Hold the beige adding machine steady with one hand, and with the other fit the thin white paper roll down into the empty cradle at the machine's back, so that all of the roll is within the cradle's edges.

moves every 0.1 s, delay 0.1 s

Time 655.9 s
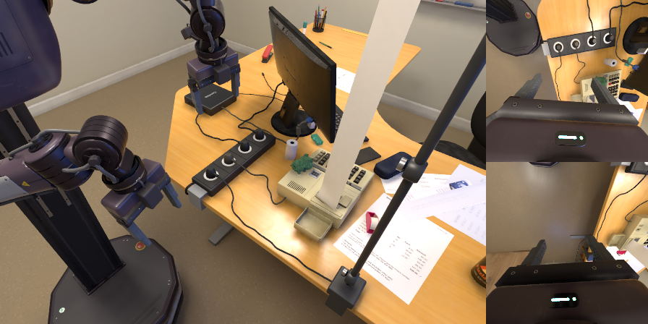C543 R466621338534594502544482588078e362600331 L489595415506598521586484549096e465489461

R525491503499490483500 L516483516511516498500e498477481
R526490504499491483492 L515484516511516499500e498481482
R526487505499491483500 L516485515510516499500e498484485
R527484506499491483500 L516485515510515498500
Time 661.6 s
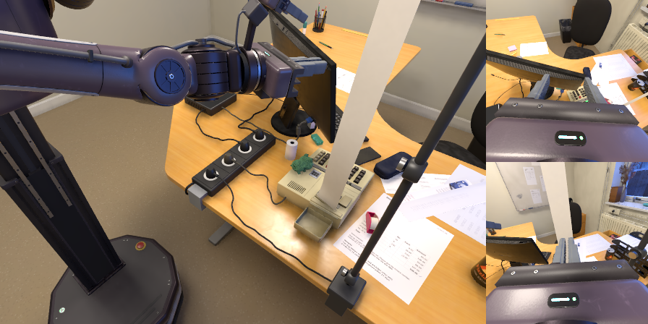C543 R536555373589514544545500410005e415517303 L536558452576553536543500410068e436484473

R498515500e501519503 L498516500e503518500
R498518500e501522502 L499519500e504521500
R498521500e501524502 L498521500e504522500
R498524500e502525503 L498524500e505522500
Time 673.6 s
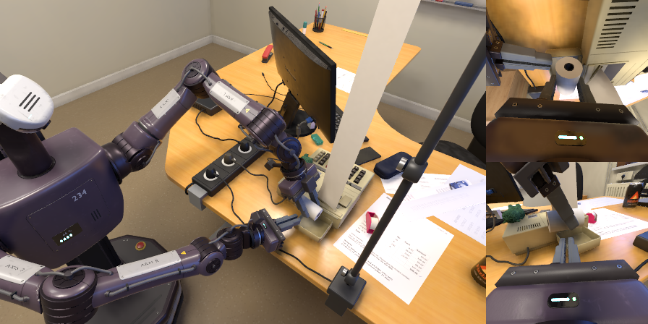C543 R543672377589512544545500411005e418641309 L554666377542587474567490574040e472601448

L510504489493495500500
L505500495496497499500
hold
hold
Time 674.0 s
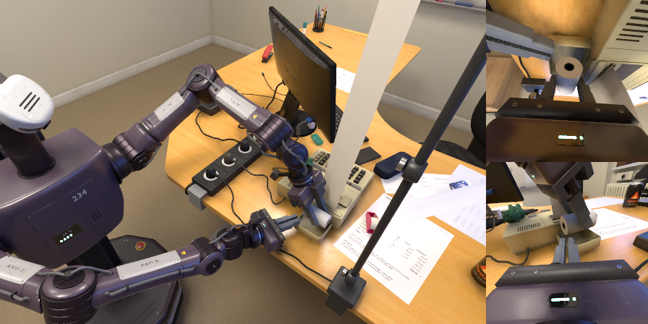C543 R543672377589512544545500411005e418641309 L557668374544585470563495578040e473603448

L498499500
L498500500
L498503500
L497506500501501500500
L497510500
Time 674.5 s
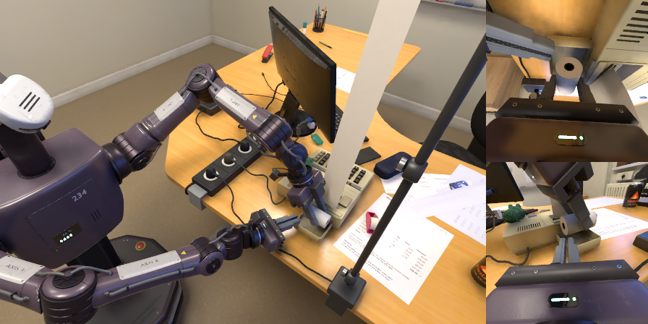C543 R543672377589512544545500411005e418641309 L557669374544585470563495577040e474603448

L498513500
L499514500500500499500
L499512500
L498508500
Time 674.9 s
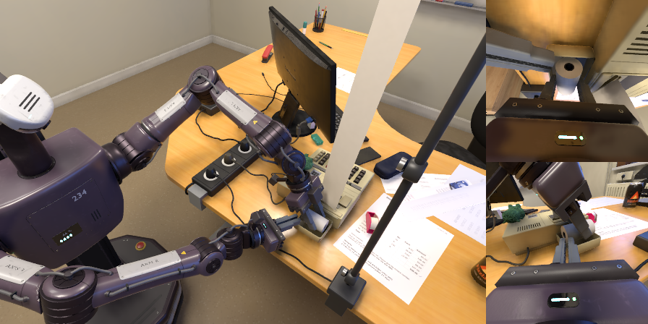C543 R543672377589512544545500411005e418641309 L557675374544585471564494577040e475605449

L498505500
hold
hold
L499501500501500500510
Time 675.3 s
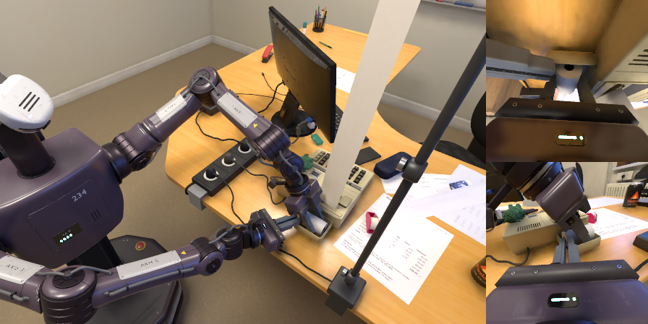C543 R543672377589512544545500411005e418641309 L556676374544585470564494577040e475606449

L499501500501500500506
L499501501500500501500
hold
hold
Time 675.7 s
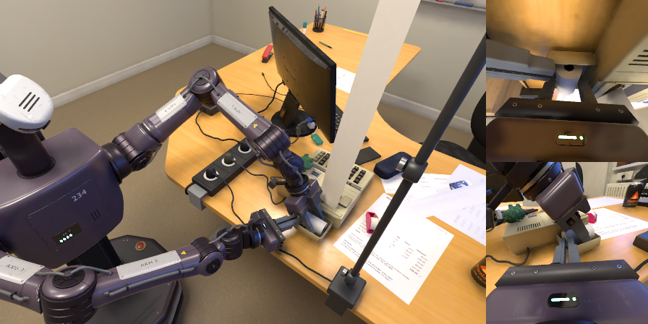C543 R543672377589512544545500411005e418641309 L556677374544585471564494577046e475606449

L499500499
L499498499
L498494500
L497488501
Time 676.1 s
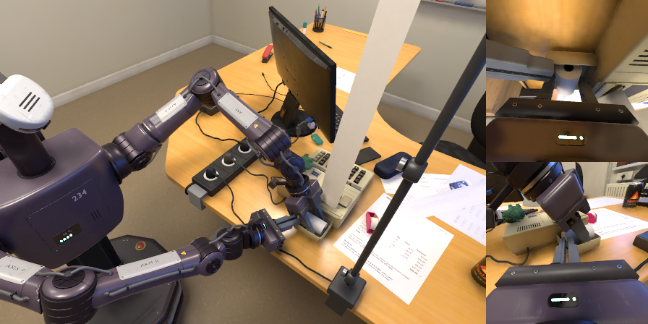C543 R543672377589512544545500411005e418641309 L556676374543585471564494577046e475605449

L496478500
R497502500 L494470499500500499511
R494495498 L492463495
R490486495 L491461492500500500514
